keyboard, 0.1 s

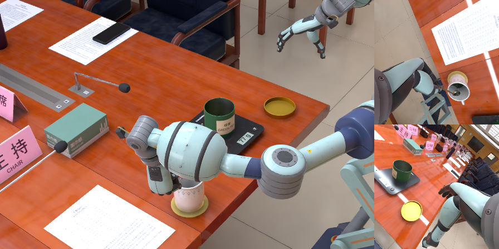R 309 1076 1661, 1 100 0, -92 1 40, 96, tips 15 -21 117, 21 115 119, 4 116 120, -13 115 117. L -82 1090 1131, 44 62 65, 13 -76 64, 0, tips 15 -41 124, 16 -53 125, 7 -45 63, -10 -43 55. Camera 2041, -3 63 78, 100 5 0

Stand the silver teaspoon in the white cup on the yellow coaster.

L> d1 r3 w6 k4 e1 j1
